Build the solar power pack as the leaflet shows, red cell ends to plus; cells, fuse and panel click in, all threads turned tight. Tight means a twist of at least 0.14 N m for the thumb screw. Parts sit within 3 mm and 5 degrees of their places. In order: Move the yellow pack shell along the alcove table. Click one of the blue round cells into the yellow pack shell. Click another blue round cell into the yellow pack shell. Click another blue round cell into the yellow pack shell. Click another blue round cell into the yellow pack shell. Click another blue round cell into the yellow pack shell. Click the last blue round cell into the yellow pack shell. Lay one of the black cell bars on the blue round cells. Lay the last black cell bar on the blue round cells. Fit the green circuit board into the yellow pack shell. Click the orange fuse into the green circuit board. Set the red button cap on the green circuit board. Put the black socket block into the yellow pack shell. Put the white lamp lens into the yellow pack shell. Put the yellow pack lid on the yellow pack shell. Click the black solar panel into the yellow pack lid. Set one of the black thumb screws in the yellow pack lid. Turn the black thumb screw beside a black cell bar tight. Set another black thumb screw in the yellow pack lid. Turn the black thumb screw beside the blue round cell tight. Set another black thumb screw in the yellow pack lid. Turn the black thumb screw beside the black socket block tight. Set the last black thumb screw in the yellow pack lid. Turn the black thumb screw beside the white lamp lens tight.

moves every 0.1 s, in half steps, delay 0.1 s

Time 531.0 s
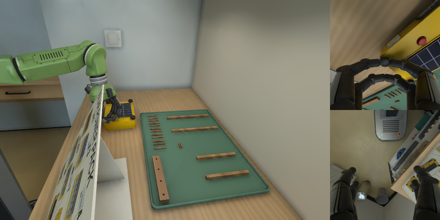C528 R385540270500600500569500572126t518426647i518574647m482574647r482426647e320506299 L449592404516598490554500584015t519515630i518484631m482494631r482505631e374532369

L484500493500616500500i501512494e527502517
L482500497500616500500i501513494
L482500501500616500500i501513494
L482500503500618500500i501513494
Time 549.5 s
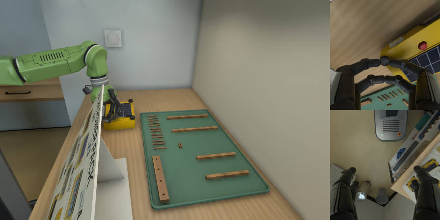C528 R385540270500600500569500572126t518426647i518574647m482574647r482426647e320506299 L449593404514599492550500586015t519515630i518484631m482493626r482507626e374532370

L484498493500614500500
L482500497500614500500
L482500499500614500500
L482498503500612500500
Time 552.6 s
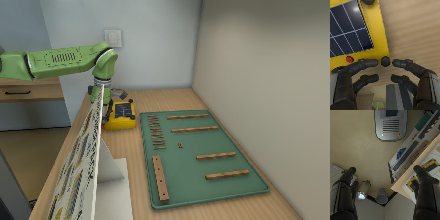C528 R385540270500600500569500572126t518426647i518574647m482574647r482426647e320506299 L440593406484599501497500400027t519522630i518479631m482479630r482521630e380528373

L505500486500390500500
L507498486500386500500
L509498486500388498500
L512498491500388498500
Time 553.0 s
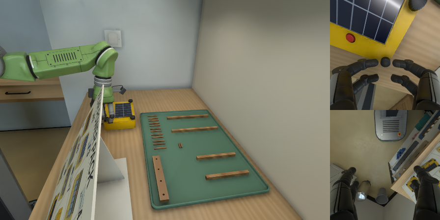C528 R385540270500600500569500572126t518426647i518574647m482574647r482426647e320506299 L441593403488599490564500423027t519522630i518479631m482479630r482521630e381529374

L514498493498386500500
L514498497498386500500
L514500501500386500500
L514500505500386500500
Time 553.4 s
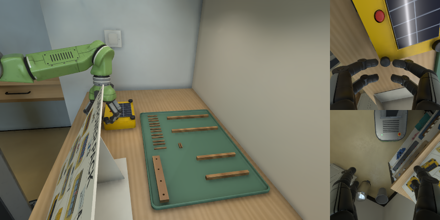C528 R385540270500600500569500572126t518426647i518574647m482574647r482426647e320506299 L445593401499599484600500495027t519522630i518479631m482479630r482521630e379531372

L514498507500386500500
L512498508500388500500
L510500510500386500500
L507500514500386500500
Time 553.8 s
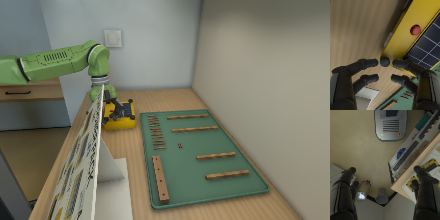C528 R385540270500600500569500572126t518426647i518574647m482574647r482426647e320506299 L448593403510599488578500563027t519522630i518479631m482479630r482521630e375533370

L503498516500386500500
L499498516500386500500
L497500516500386500500
L495500516500386500500
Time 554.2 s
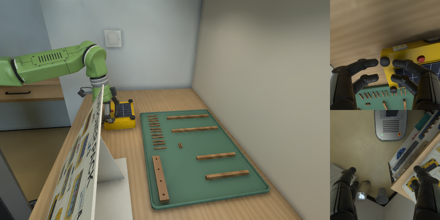C528 R385540270500600500569500572126t518426647i518574647m482574647r482426647e320506299 L450593406515599501495500600027t519522630i518479631m482479630r482521630e373533369

L491498516500386500500
L487500513500386500500
L484500511500386500500
L484498507500388500500
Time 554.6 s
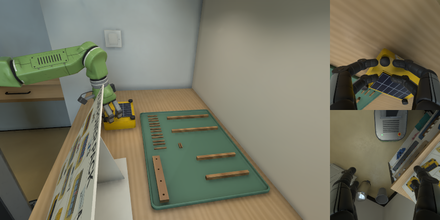C528 R385540270500600500569500572126t518426647i518574647m482574647r482426647e320506299 L448593410510599512423500564027t519522630i518479631m482479630r482521630e372533370

L482498503500386500500
L482500501500386500500
L482500497500386500500
L484498493500390500500
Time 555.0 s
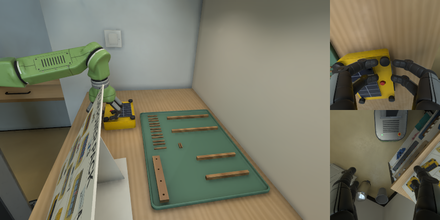C528 R385540270500600500569500572126t518426647i518574647m482574647r482426647e320506299 L444593411498599515401500486027t519522630i518479631m482479630r482521630e375534371

L486498493500404500500
L490500494500422500500
L492500494500446500500
L496498496500464500500
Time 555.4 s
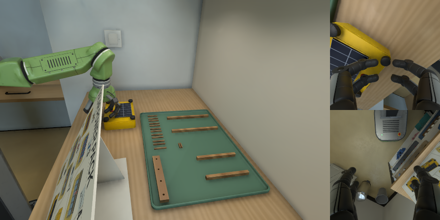C528 R385540270500600500569500572126t518426647i518574647m482574647r482426647e320506299 L442593410489599511429501429027t519522630i518479631m482479630r482521630e378534372

L496498498500482500500
hold
hold
hold
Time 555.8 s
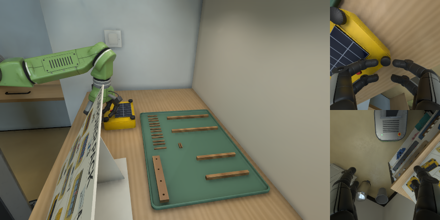C528 R385540270500600500569500572126t518426647i518574647m482574647r482426647e320506299 L441593409487599509447501415027t519522630i518479631m482479630r482521630e378534373

Lt500493501i500506500m500505501r500495501
Lt500489501i500511500m500510501r500490501
Lt500497500i500503499m500503499r500497499
Lt500497497i500505496m500505496r500495496
Lt500495495i500509493m500507494r500493494
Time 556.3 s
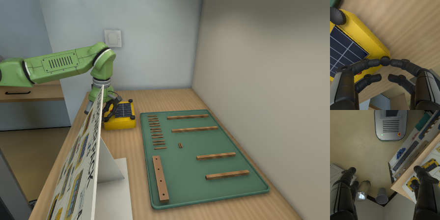C528 R385540270500600500569500572126t518426647i518574647m482574647r482426647e320506299 L441593409487599509447501415018t519517632i518483631m482485630r482515630e378534373

Li500510494
L502498502498524500500t500493496i500511495m500507497r500493497
L506498506498568500500t500492497i500511496
L510498508500600500500m500503500r500497500
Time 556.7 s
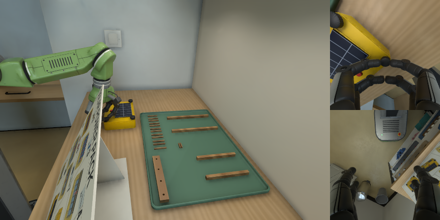C528 R385540270500600500569500572126t518426647i518574647m482574647r482426647e320506299 L441593409487599509442500419016t519516630i518484629m482492625r482508625e378534373

L512498506500612500500t500492497i500512495
L514498505500612500500
L514500501500612498500
L514500497500612498500
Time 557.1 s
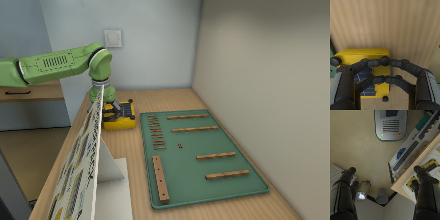C528 R385540270500600500569500572126t518426647i518574647m482574647r482426647e320506299 L444593411497599515402499482015t519515631i518484631m482493626r482507626e375534371

L512500495500614500500
L510500490500614500500
L508500488500612498500
L505500486500612498500
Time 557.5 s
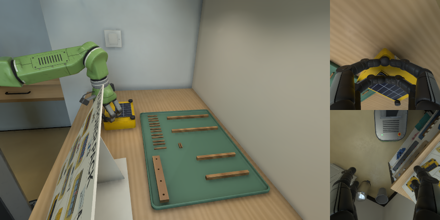C528 R385540270500600500569500572126t518426647i518574647m482574647r482426647e320506299 L448593410509599512421500561015t519515631i518484631m482493626r482507626e372533370

L503500484500612500500
L499500484500614500500
L495500484498614500500
L493500484498612500500
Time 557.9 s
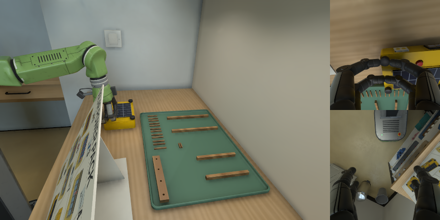C528 R385540270500600500569500572126t518426647i518574647m482574647r482426647e320506299 L450593406516599500501500600015t519515631i518484631m482493626r482507626e372533369

L491500486500612500500
L487500487500614498500
L484500489500614498500
L484500493500612500500
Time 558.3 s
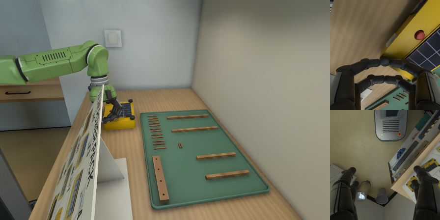C528 R385540270500600500569500572126t518426647i518574647m482574647r482426647e320506299 L448593403511599488575500567015t519515631i518484631m482493626r482507626e375532370

L482500495500612500500
L482500499500614500500
L482500503500614500500
L482498507500612500500
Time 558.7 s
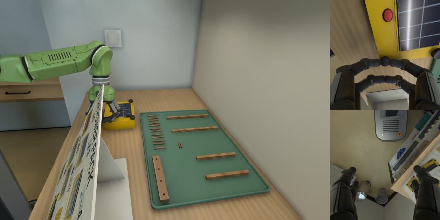C528 R385540270500600500569500572126t518426647i518574647m482574647r482426647e320506299 L444593401499599484600500491015t519515631i518484631m482493626r482507626e378531372

L484498511500612500500
L487500513500614500500e512496506
L489500516500614500500e508496504
L493498516500606500500e504496502
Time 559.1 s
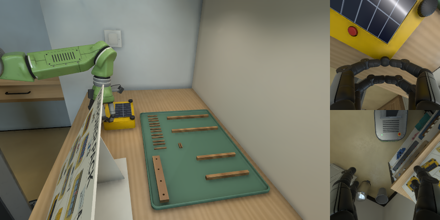C528 R385540270500600500569500572126t518426647i518574647m482574647r482426647e320506299 L441593403489599489568500427015t519515631i518484631m482493626r482507626e380529373

L497500516500590500500
L499500512500570500500
L500498510500550500500
L502498506500530500500
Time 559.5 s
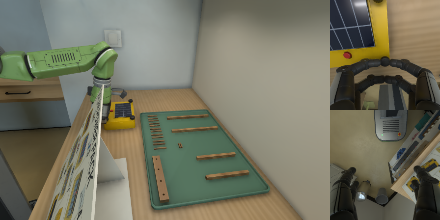C528 R385540270500600500569500572126t518426647i518574647m482574647r482426647e320506299 L440593406485599498509499400015t519515631i518484631m482493626r482507626e380529373

L502500504500514500500
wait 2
Lt500494497i501509496
Lt500498499i500503499m500501500r500499500
Lt500501500i500499500m500499500r500501500
Lt500501500
Lt500502500i500498500m500498500r500502500
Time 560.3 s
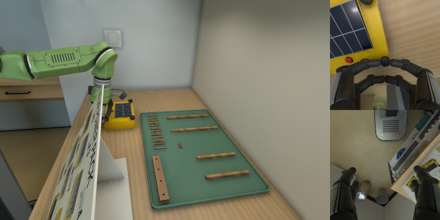C528 R385540270500600500569500572126t518426647i518574647m482574647r482426647e320506299 L440593406484599500494499400017t519516631i518483631m482493626r482507627e380528373

Lt500502500i500498500m500497500r500503500
Lt500505500i500494500m500492501r500508501
Lt500505500i500495500m500490503r500510503
Lt499503500i500498500m500490503r500510503
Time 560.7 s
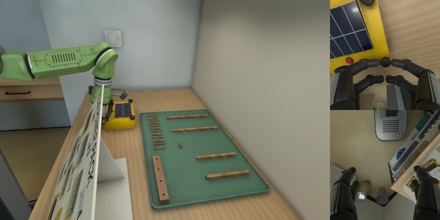C528 R385540270500600500569500572126t518426647i518574647m482574647r482426647e320506299 L440593407484599500494499400021t519519631i518481631m482491626r482509626e380528373

Lt499500500m500493503r500507503
hold
Lm500498501r500502501
L498498498500492500500
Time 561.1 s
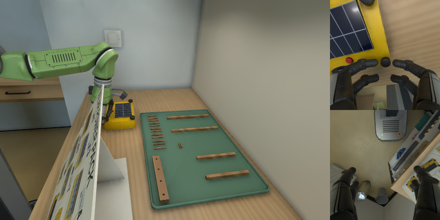C528 R385540270500600500569500572126t518426647i518574647m482574647r482426647e320505299 L440593407484599500494499400028t518522631i518478631m482480630r482520630e380528373

L498498492500454500500
L500498488500412500500
L505498486500392500500
L507500486500388502500
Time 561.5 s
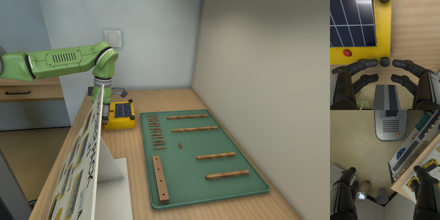C528 R385540270500600500569500572126t518426647i518574647m482574647r482426647e320505299 L440593405485599497517499401027t518522631i518478631m482479630r482521630e381529374

L509500486500386502500
L510500488500386500500
L514498495500388500500
L514498497500388500500
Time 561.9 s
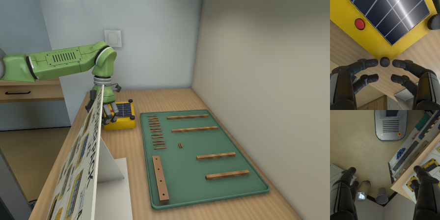C528 R385540270500600500569500572126t518426647i518574647m482574647r482426647e320505299 L442593402491599486584500446027t518522631i518478631m482479630r482521630e380531373

L514498501500386500500
L514498503500386500500
L514498507500388500500
L512500508500386500500
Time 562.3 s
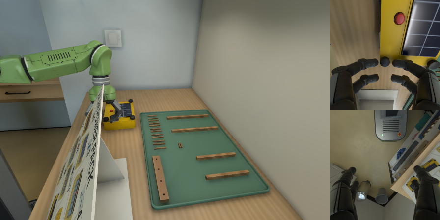C528 R385540270500600500569500572126t518426647i518574647m482574647r482426647e320505299 L447593402505599485594500535027t518522631i518478631m482479630r482521630e377532371

L509500512500386500500
L507500514500388500500
L505498516500388500500
L501498516500386500500
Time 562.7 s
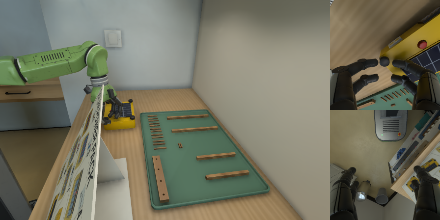C528 R385540270500600500569500572126t518426647i518574647m482574647r482426647e320505299 L449593405514599494538500592027t518522631i518478631m482479630r482521630e374533370

L497500516500386500500
L493500516500386500500
L489498514500388500500
L487498513500388500500
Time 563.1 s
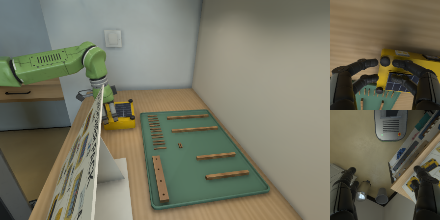C528 R385540270500600500569500572126t518426647i518574647m482574647r482426647e320505299 L449593408514599506457500590027t518522631i518478631m482479630r482521630e372533369

L486500511500386500500
L486500507500386502500
L484500503500388502500
L482498501500388500500
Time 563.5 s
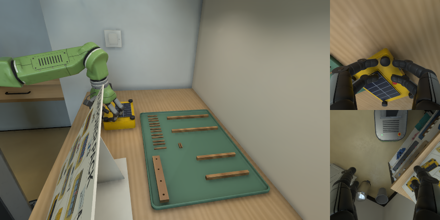C528 R385540270500600500569500572126t518426647i518574647m482574647r482426647e320506299 L446593411505599515405500530027t518522631i518478631m482479630r482521630e373533370

L482498497500386500500
L482500495500390500500
L486500493500404500500
L488500492500422500500
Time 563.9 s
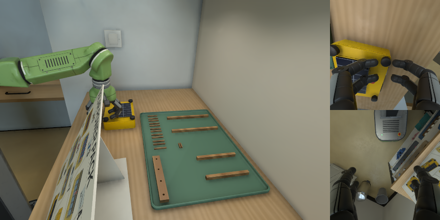C528 R385540270500600500569500572126t518426647i518574647m482574647r482426647e320506299 L443593410492599514413500450027t518522631i518478631m482479630r482521630e377534372

L492498494500444500500
L496498496498464500500
L496498498498482500500
hold
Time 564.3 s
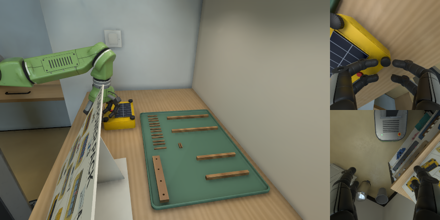C528 R385540270500600500569500572126t518426647i518574647m482574647r482426647e320506299 L441593409488599509441500419027t518522631i518478631m482479630r482521630e378534373

hold
hold
Lt500494499i500506499m500505500r500495500
Lt500489499i500511499m500510500r500490500
Lt500497499i500503499m500503499r500497499
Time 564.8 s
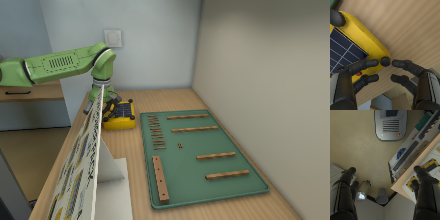C528 R385540270500600500569500572126t518426647i518574647m482574647r482426647e320505299 L441593409487599508445500417025t518521631i518479631m482480630r482520630e378534373

Lt500498498i500505497m500505497r500495497
Lt500495496i500509494m500506495r500494495
Lm500507496r500493496
L502498502502526500500t500493497i500510495m500507497r500493497
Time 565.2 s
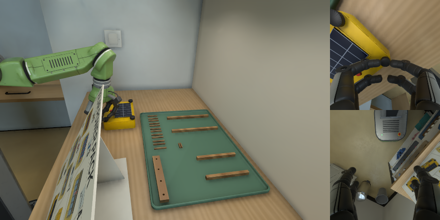C528 R385540270500600500569500572126t518426647i518574647m482574647r482426647e320506299 L441593409487599508445499417016t518516630i518484629m482489627r482511627e378534373

L506498506502570500500t500492497i500511496m500505499r500495499
L510498508500604500500
L512500506500616500500
L512500502500618500500i500512494
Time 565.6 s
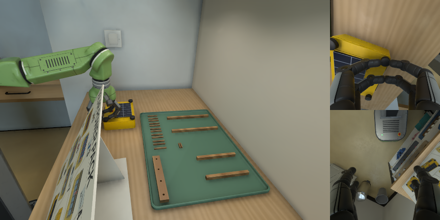C528 R385540270500600500569500572126t518426647i518574647m482574647r482426647e320505299 L442593410492599513415500448015t518515630i518484630m482493626r482507626e377534372

L512500500500616500500
L512502497500616500500
L510502494500616500500
L508502490500618500500
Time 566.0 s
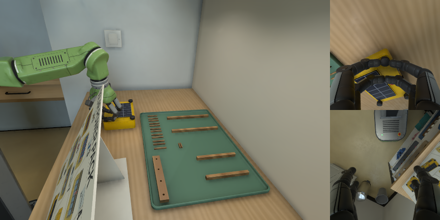C528 R385540270500600500569500572126t518426647i518574647m482574647r482426647e320505299 L447593410506599514409500540015t518515630i518484630m482493626r482507626e373533370

L506502488500618500500
L503502486500616500500
L499502486498616500500
L497502484498616500500
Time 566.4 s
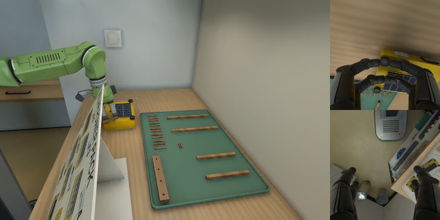C528 R385540270500600500569500572126t518426647i518574647m482574647r482426647e320506299 L449593408514599507461499592015t518515630i518484630m482493626r482507626e372533369

L495500486500616500500
L491500486500618500500
L489500488500618500500
L486500489498616500500
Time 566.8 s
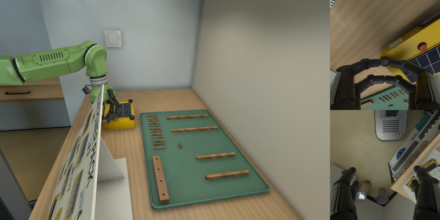C528 R385540270500600500569500572126t518426647i518574647m482574647r482426647e320506299 L448593404513599492553500585015t518515630i518484630m482493626r482507626e374532369

L484500493498616500500
L484500495500608500500
L486500499500592500500
L488500502498572500500
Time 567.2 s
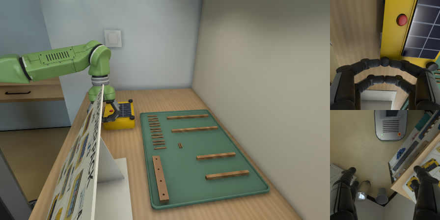C528 R385540270500600500569500572126t518426647i518574647m482574647r482426647e320506299 L445593402503599485598500520015t518515630i518484630m482493626r482507626e377531371

L492500504498552500500
L494500504500530500500
L496500504500512500500
hold
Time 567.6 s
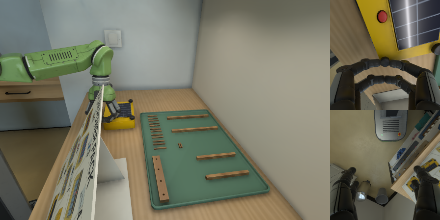C528 R385540270500600500569500572126t518426647i518574647m482574647r482426647e320506299 L444593402498599485599500488015t518515630i518484630m482493626r482507626e379531372

hold
Lt500495497i500510495
Lt500498499i500503499m500501500r500499500
Lt500501500i500499500m500499500r500501500
Lt500501500
Lt500502500i500498500m500498500r500502500
L500500500500500500500t500502500i500498500m500497500r500503500
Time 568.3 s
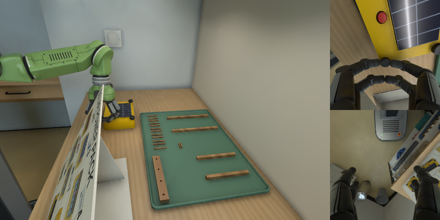C528 R385540270500600500569500572126t518426647i518574647m482574647r482426647e320506299 L444593402498599484599500488018t518517630i518483631m482492626r482508626e379531372

Lt500506500i500494500m500492501r500508501
L498500500t500505500m500490503r500510503
Lt500503500m500490503r500510503
Li500500499m500493503r500507503
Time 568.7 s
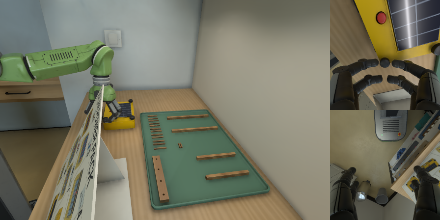C528 R385540270500600500569500572126t518426647i518574647m482574647r482426647e320505299 L444593402498599484599500487027t518522630i518478631m482486627r482514627e379531373

Li500501500
hold
hold
L498496500t501499500
hold
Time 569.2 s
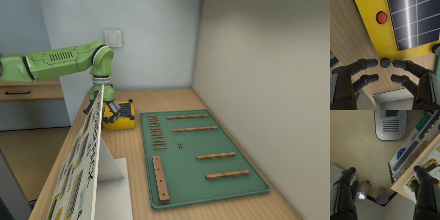C528 R385540270500600500569500572126t518426647i518574647m482574647r482426647e320505299 L444593402498599484599500487028t518522630i518478631m482479630r482521630e379531372

L498500500
L498504500
L500504500
hold
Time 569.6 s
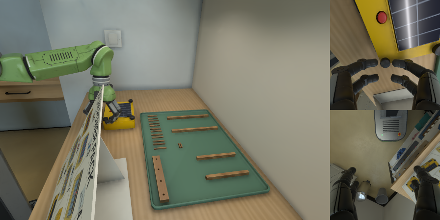C528 R385540270500600500569500572126t518426647i518574647m482574647r482426647e320505299 L444594402498599484599500488027t519521630i518478631m482479630r482521630e379531372

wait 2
L498498498
hold
L498500498
hold
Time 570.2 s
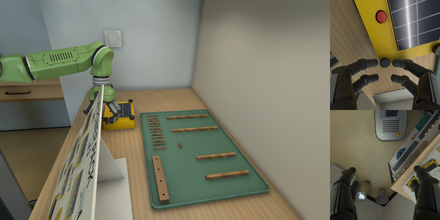C528 R385540270500600500569500572126t518426647i518574647m482574647r482426647e320505299 L444594402498599484599500487027t519521630i518478631m482479630r482521630e379531372

hold
L498498500
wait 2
Lt500497500i500503500m500502500r500498500
Lt500495500i500505500m500504500r500496500
Li500505500r500496500
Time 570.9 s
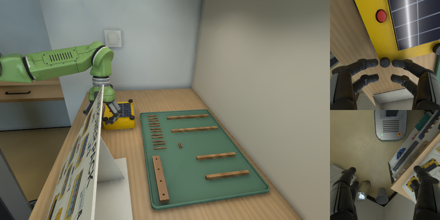C528 R385540270500600500569500572126t518426647i518574647m482574647r482426647e320505299 L444594402498599484599500487026t519521630i518479631m482479630r482521630e379531372

Lt500497500i500505500m500504500r500496500
Lt500497500i500502500m500504500r500496500
Lt500502500i500500499m500504501r500496501
Lm500504501r500496501
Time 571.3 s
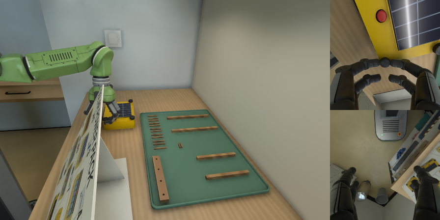C528 R385540270500600500569500572126t518426647i518574647m482574647r482426647e320505299 L444594402498599484599500488017t519516631i518483631m482485630r482515630e379531372

Lm500505500r500495500
Lm500505500r500495500
Lm500505500r500495500
Lm500505500r500495500
